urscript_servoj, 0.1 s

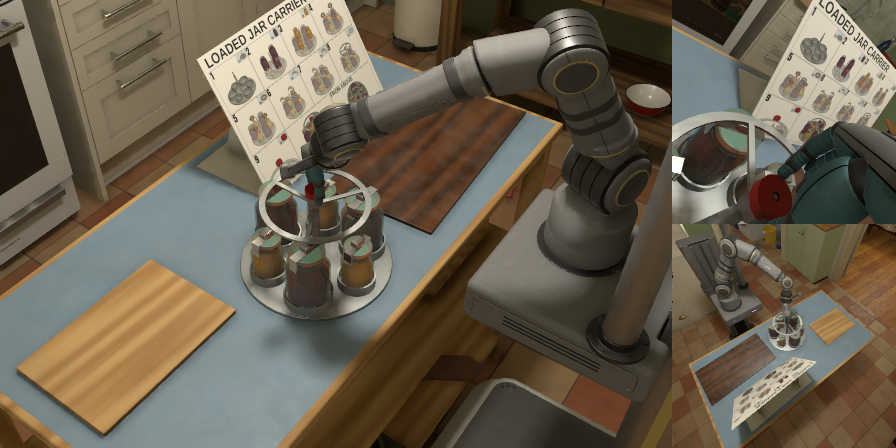R joints -68 22 -30 102 -31 56 96, 448 216 972, 0 0 -100, 78 -63 0, 27, tips 13 12 105, 13 66 106, 6 37 62. Torso joints 536. Base. Camera -148 986 1816, 42 -59 -69, -81 -59 0
servoj([-1.1812, 0.3849, -0.5270, 1.7717, -0.5376, 0.9690, 1.6700])
rq_move(171)
set_thumb([0.013, 0.012, 0.105])
set_index([0.013, 0.066, 0.106])
set_middle([0.006, 0.037, 0.062])
set_torso([0.536])
set_base([0.000, 0.000, 0.0000])

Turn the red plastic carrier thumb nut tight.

servoj([-1.0852, 0.1814, -0.4761, 2.0151, -0.6333, 0.5416, 1.1726])
rq_move(169)
set_thumb([0.012, 0.013, 0.105])
set_index([0.013, 0.067, 0.106])
set_base([0.000, 0.000, 0.0001])
